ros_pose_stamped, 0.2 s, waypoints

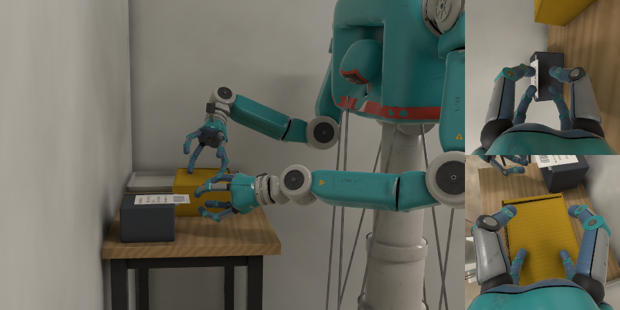R 462 -130 113, 29 69 -66, 56 -68 -47, 99, tips 0 -56 123, 56 0 123, 0 56 123, -51 0 123. L 485 92 74, 83 -50 -23, -53 -61 -59, 33, tips 0 23 124, 23 0 123, 0 -23 123, -24 0 123. Base. Camera 605 1237 368, -15 -97 -17, -99 15 1
right_pose: {position: {x: 0.4622, y: -0.1296, z: 0.1127}, orientation: {x: -0.884, y: -0.226, z: -0.247, w: 0.327}}
right_gripper: {position: 0.0991}
right_thumb: {thumb_x: 0.0000, thumb_y: -0.0565, thumb_z: 0.1231}
right_index: {index_x: 0.0562, index_y: 0.0000, index_z: 0.1233}
right_middle: {middle_x: 0.0000, middle_y: 0.0561, middle_z: 0.1234}
right_ring: {ring_x: -0.0510, ring_y: 0.0000, ring_z: 0.1229}
left_pose: {position: {x: 0.4852, y: 0.0920, z: 0.0741}, orientation: {x: -0.648, y: 0.440, z: -0.621, w: 0.035}}
left_gripper: {position: 0.0332}
left_thumb: {thumb_x: 0.0000, thumb_y: 0.0233, thumb_z: 0.1235}
left_index: {index_x: 0.0234, index_y: 0.0000, index_z: 0.1229}
left_middle: {middle_x: 0.0000, middle_y: -0.0232, middle_z: 0.1232}
left_ring: {ring_x: -0.0239, ring_y: 0.0000, ring_z: 0.1230}
base: {forward: 0.0000, left: 0.0000, turn_left: 0.000}

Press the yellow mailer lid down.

right_pose: {position: {x: 0.4634, y: -0.1288, z: 0.1078}, orientation: {x: -0.882, y: -0.227, z: -0.252, w: 0.326}}
right_gripper: {position: 0.0996}
right_thumb: {thumb_x: 0.0000, thumb_y: -0.0569, thumb_z: 0.1231}
right_index: {index_x: 0.0559, index_y: 0.0000, index_z: 0.1231}
right_middle: {middle_x: 0.0000, middle_y: 0.0559, middle_z: 0.1233}
right_ring: {ring_x: -0.0646, ring_y: 0.0000, ring_z: 0.1224}
left_pose: {position: {x: 0.4870, y: 0.0918, z: 0.0729}, orientation: {x: -0.648, y: 0.440, z: -0.620, w: 0.034}}
left_gripper: {position: 0.0335}
left_thumb: {thumb_x: 0.0000, thumb_y: 0.0236, thumb_z: 0.1230}
left_index: {index_x: 0.0235, index_y: 0.0000, index_z: 0.1232}
left_middle: {middle_x: 0.0000, middle_y: -0.0236, middle_z: 0.1234}
left_ring: {ring_x: -0.0242, ring_y: 0.0000, ring_z: 0.1231}
base: {forward: 0.0001, left: 0.0000, turn_left: 0.000}
